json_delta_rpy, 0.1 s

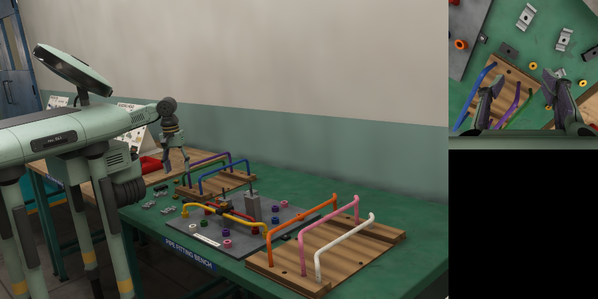R 510 119 127, 0 -1 -100, -55 83 0, 71. Base. Camera -365 -1365 652, 58 77 -27, 77 -62 -13

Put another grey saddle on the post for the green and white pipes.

{"arm": {"position": {"x": -2.7, "y": 15.0, "z": -3.8}, "rotation": {"roll": 0.1, "pitch": 0.3, "yaw": 4.2}}}
